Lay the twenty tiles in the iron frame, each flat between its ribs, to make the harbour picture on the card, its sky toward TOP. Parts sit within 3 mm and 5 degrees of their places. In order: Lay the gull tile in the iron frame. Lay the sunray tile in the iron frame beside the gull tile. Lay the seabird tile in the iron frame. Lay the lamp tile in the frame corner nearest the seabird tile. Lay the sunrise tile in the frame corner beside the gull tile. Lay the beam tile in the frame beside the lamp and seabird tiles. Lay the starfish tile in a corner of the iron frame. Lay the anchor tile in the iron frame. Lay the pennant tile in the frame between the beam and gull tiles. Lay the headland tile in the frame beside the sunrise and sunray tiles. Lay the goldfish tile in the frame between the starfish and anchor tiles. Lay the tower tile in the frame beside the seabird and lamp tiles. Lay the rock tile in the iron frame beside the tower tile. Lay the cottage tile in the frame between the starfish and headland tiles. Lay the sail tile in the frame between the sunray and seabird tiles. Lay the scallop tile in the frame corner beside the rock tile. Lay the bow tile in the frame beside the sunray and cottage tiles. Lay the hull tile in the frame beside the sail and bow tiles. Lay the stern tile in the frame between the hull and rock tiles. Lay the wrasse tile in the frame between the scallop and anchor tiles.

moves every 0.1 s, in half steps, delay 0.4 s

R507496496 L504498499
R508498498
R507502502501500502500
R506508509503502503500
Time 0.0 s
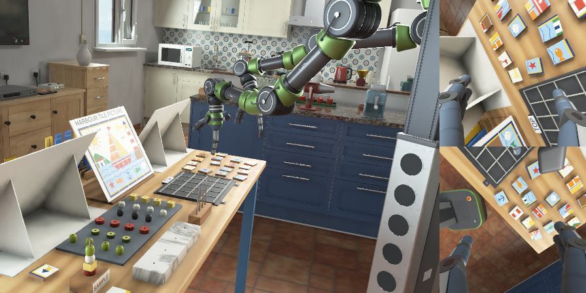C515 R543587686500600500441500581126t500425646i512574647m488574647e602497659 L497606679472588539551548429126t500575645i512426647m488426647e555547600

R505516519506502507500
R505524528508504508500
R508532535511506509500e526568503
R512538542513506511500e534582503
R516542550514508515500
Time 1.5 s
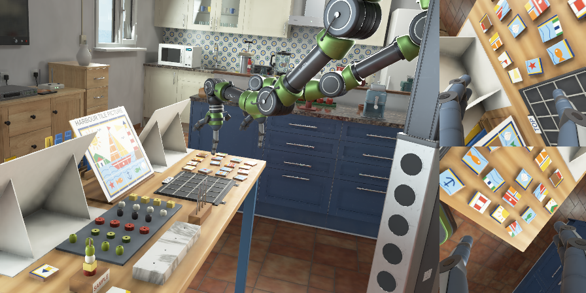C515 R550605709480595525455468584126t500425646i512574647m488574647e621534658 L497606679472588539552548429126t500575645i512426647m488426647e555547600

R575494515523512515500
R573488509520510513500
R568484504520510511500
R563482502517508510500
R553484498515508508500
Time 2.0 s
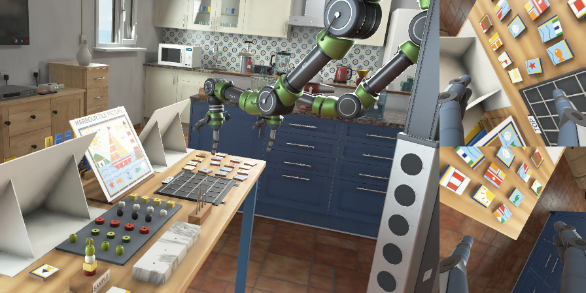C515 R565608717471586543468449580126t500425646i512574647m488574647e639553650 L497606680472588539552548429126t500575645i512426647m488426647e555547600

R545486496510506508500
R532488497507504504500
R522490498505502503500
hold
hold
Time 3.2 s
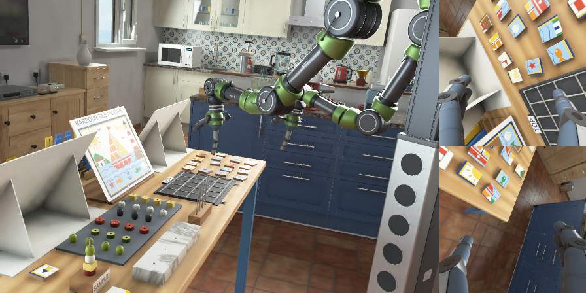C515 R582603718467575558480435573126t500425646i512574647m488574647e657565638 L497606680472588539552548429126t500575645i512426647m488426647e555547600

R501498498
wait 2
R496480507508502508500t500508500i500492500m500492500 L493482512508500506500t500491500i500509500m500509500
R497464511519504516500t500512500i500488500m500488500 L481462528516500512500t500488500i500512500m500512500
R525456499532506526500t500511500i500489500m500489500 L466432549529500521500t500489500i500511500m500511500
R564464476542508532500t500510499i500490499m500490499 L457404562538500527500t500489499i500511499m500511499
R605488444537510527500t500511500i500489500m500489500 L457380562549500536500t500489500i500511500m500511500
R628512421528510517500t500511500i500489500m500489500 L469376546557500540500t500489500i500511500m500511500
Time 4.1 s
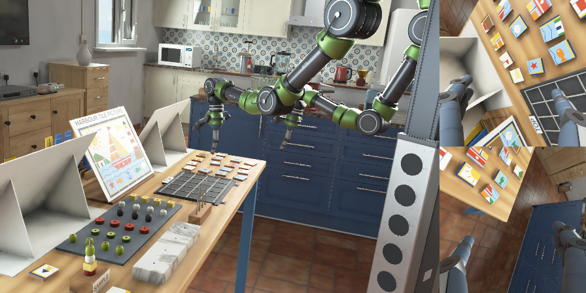C515 R581602718466573560482432571123t500429646i512569647m488569647e657565637 L496605681471587541551550430122t500570646i512431647m488431647e555547600

R638532406514508506500t500512500i500488500m500488500 L509418495555500541500t500488500i500512500m500512500
R638542400508508500500t500511500i500489500m500489500 L551472443549502534500t500488500i500512500m500512500
R636542397501508496500t500511500i500489500m500489500 L583526403534502524500t500489500i500512500m500512500
R633540393498508492500t500511500i500489500m500489500 L596554382520502513500i500506500m500506500
R632534391495506489500t500506500i500495500m500495500 L599570376508502506500t500493500i500505500m500505500
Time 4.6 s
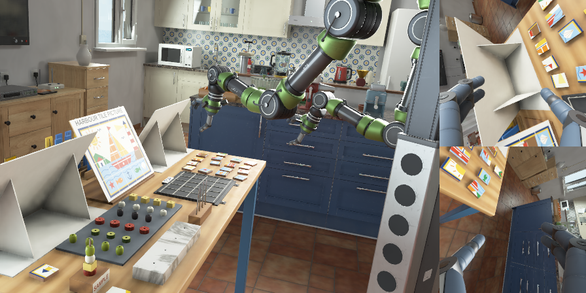C515 R598598710460550576499416554088t500447646i512552647m488552647e676571618 L488583693453561564536579451087t500553646i512448647m488448647e556550598

R630530390492506486500t500502500 L601574375t500497500
R625524389489506484500t500505499i500496499m500496499 L601572375498502499500t500494499i500505499m500505499
R616520394488508485500t500513497i500490498m500490498 L600568373495502497500t500485497i500512498m500512498
R594512412491506488500t500503500i500498500m500498500 L600562371493502496500t500497500i500502500m500502500
R569506433492504492500t500498501 L599558369492502494500t500503501
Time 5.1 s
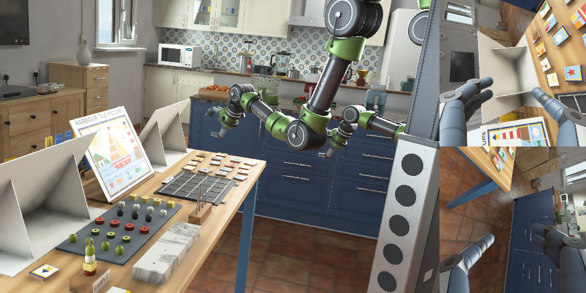C515 R627607688466552578497416555060t500461646i512538647m488538647e701567591 L505590672448541575524591467061t500539646i512461647m488461647e577568570

R541502460i500503501m500503501 L600550367490502492500
R518502483497502497500 L600542365490502492500
Rt500499500 L600534365488502493500t500501500
R500500500 L599526363487502491500
L598516365485502492500
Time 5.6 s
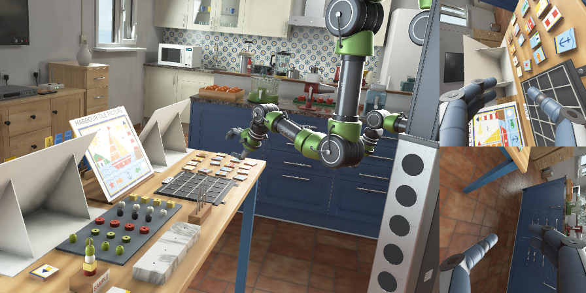C515 R648610668474561575492421561052t500466645i512534646m488534646e715555572 L526604645450545574526589462051t500534645i512466646m488466646e596571542

L591506371487502491500
L575500395490502492500
R500500500 L554496423492502494500
L532496456
hold
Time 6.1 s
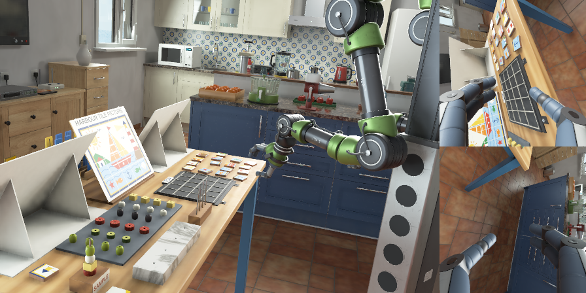C515 R650610667475561575492422562054t500464646i512535647m488535647e717553570 L546610618453554570530584455054t500536646i512465646m488465646e614563515

hold
hold
hold
hold
hold
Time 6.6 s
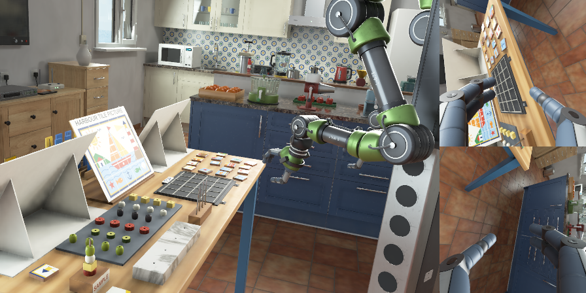C515 R650610667475561575492422562054t500464646i512535647m488535647e717553570 L557610602456560567532580450054t500536646i512465646m488465646e622553501

R499502502
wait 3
R500498500 L500498500
R500488500e500490500 L500490500e500490500
R500474500e500474500 L500474500e500476500
R500462500e500460500 L500462500e498462501
R500462500e500458500 L500460500e499460502
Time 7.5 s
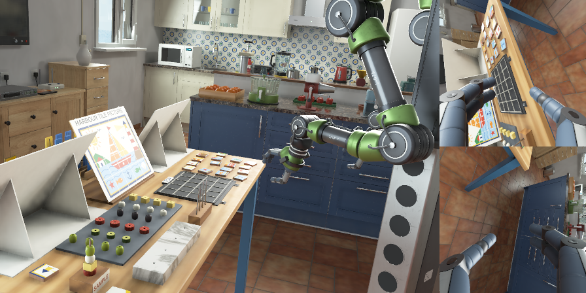C515 R650611667475561575492422562054t500464646i512535647m488535647e716554570 L557610602456560567532580450054t500536646i512465646m488465646e622553501

R500472500e500468500 L500472500e499470502
hold
hold
hold
R496500501498500501500 L499496502
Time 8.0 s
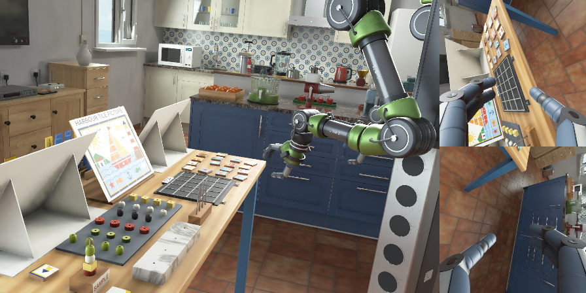C515 R650605667475561575492422562054t500464646i512535647m488535647e717548570 L557604602456560567532580450054t500536646i512465646m488465646e622548501

R485506500489506505500 L492480510505500505500
R471514500477514508500 L484456523513500511500
R455528502459528515500 L469424538524500520500
R448542508439542521500 L455394548533500530500
R461556515425558523500 L443372549536500542500
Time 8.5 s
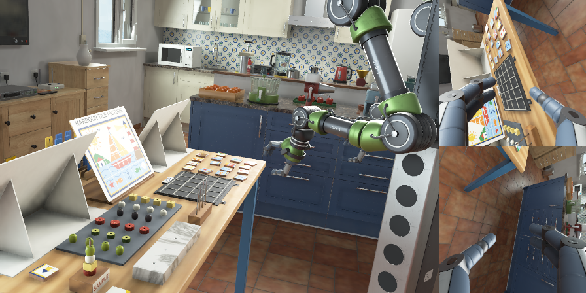C515 R649603667475562574492422562054t500464646i512535647m488535647e716547570 L557602602456560567532580450054t500536646i512465646m488465646e622546501

R479564520418566518500 L433360543533500553500
R504564522421570513500 L428358532527500567500
R524560518427566507500 L423362523518500580500
R530548512445552503500 L426374518505500588500
R529536507463538500500 L431382515494498591500
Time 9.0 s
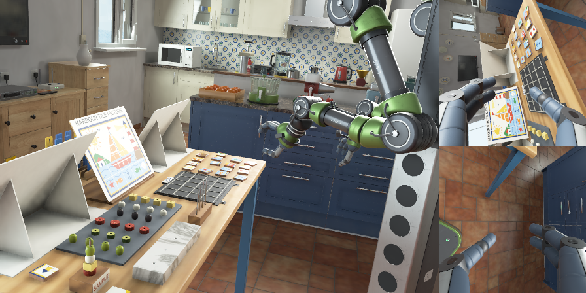C515 R641612668484584552522451584054t500464646i512535647m488535647e705556581 L549582611447535577515593467054t500536646i512465646m488465646e622546501

R519520503479520498500 L440390514488494586500
R509510502491510498500 L447394517486492578500
L458410514490492561500
R500500500 L472430510493492543500
L485456504
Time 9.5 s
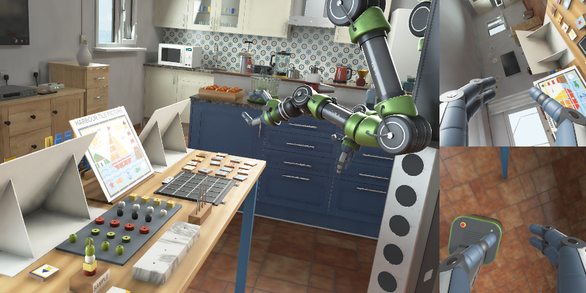C515 R646624670494599516558490581054t500464646i512535647m488535647e688562594 L533553616439495579459587473054t500536646i512465646m488465646e621548504

L494478500499496511500
hold
hold
hold
hold
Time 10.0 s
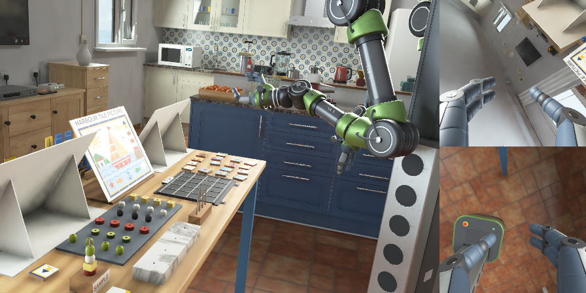C515 R646625670495599514560492579054t500464646i512535647m488535647e687563595 L525537618440478577432565466054t500536646i512465646m488465646e617552510

B501500502
B505498508
B511496517
B517494526
R499502504 B523492534
B528490542
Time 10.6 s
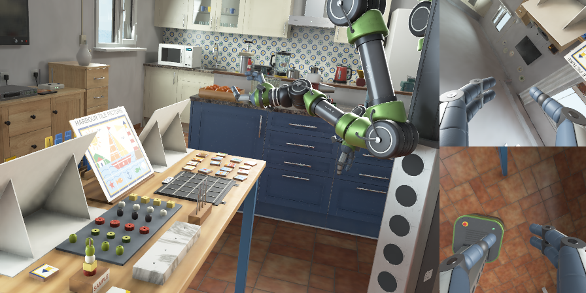C515 R646625670495599514560492580054t500464646i512535647m488535647e687563595 L525537618440478577432564465054t500536646i512465646m488465646e617553510

B533489550
B538488556
B542487562
L498502502 B545486568
B548486573
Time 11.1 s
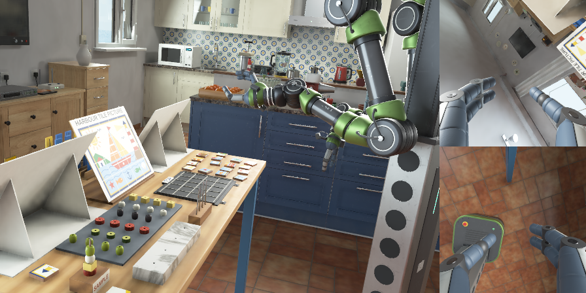C515 R629624681493599513549492587054t500464646i512535647m488535647e681563610 L516536614431478568437564457054t500536646i512465646m488465646e619553517

B551485577
B552484579
B553484580
L498500498 B554484581
B554484581
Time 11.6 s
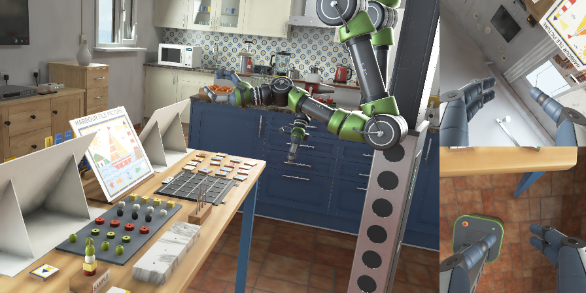C515 R595624695490599511529492595054t500464646i512535647m488535647e659563639 L500537604417478551448564444054t500536646i512465646m488465646e622553534

B553484580
B552485578
B550485574
B546486570
B543487565
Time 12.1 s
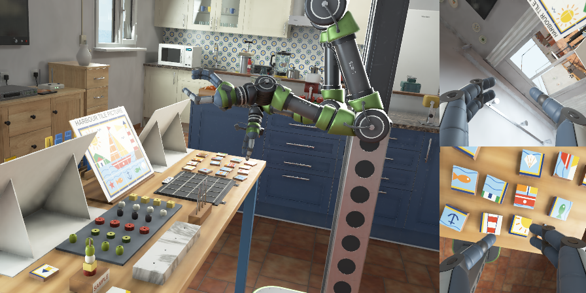C515 R546625701487599508498492600054t500464646i512535647m488535647e624563666 L482537585405478524468564431054t500536646i512465646m488465646e621553556

B539488559
B534489553
B529490545
B525491537
B519493529
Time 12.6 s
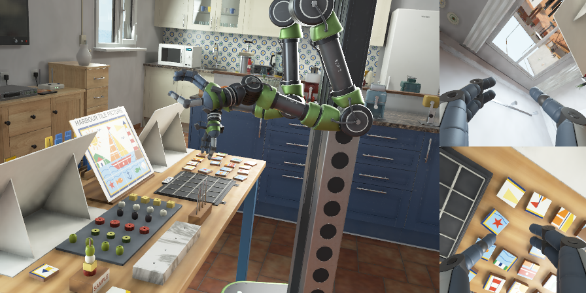C515 R501625693486599504471492595054t500464646i512535647m488535647e586563681 L472537564403478497488564424054t500536646i512465646m488465646e613553574

B513496521
B508498512
hold
hold
hold
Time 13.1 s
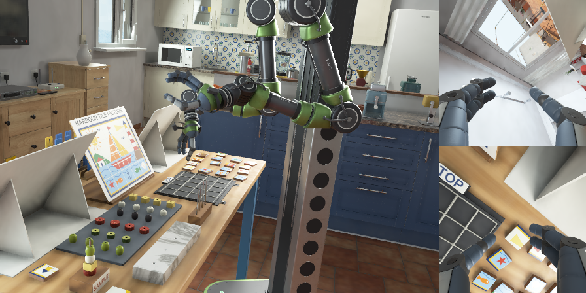C515 R476625682485599502455492589054t500464646i512535647m488535647e563562685 L468537550404478480501564423054t500536646i512465646m488465646e607553583

hold
hold
hold
hold
hold
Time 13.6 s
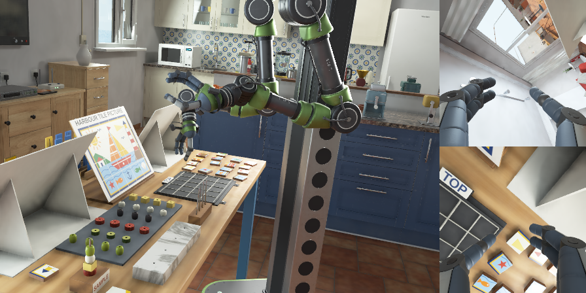C515 R474624680485599502454492588054t500464646i512535647m488535647e560562685 L469537548405478479502564424054t500536646i512465646m488465646e606553584

hold
R502472499500502503500
R500442500499506508500
R497398497497516515500
R493368495493526519500
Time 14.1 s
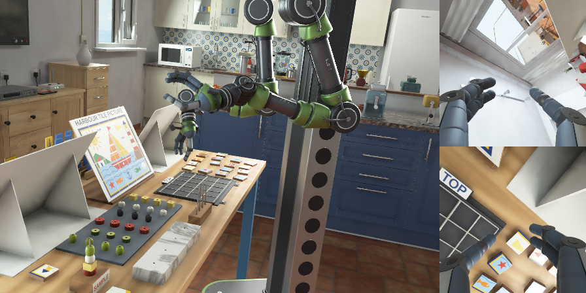C515 R474625680485599502454492589054t500464646i512535647m488535647e560563685 L469537548405478479502564424054t500536646i512465646m488465646e606553584

R485344495489538520500
R476334494480548517500
R463332497474558509500
R449334505470568502500
R428348520471580491500
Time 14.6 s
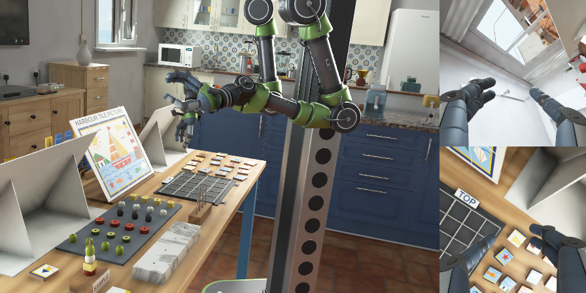C515 R473607680477597501465490593054t500464646i512535647m488535647e564562684 L469537548405478479502564424054t500536646i512465646m488465646e606553584

R406370539475592480500
R380412556483598468500
R360456568492600460500
R348502565494596466500
R346536557496590477500
